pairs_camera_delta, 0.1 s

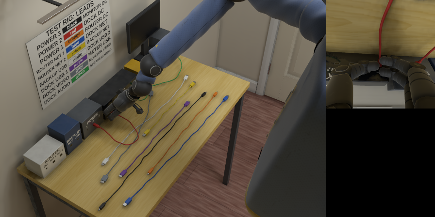R -221 11 1898, -53 36 76, -52 57 -63, 0, tips 0 -15 159, 15 7 158, -15 7 158. Base. Camera 1370, 0 -72 -69

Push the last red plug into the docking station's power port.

position x=-4 y=-3 z=+1 rotation rx=+0.1 ry=-0.4 rz=+0.4 thumb thumb_x=+0 thumb_y=+8 thumb_z=-4 index index_x=+0 index_y=-6 index_z=-1 middle middle_x=+0 middle_y=-3 middle_z=-1 | base forward=+0 left=+0 turn_left=+0.0
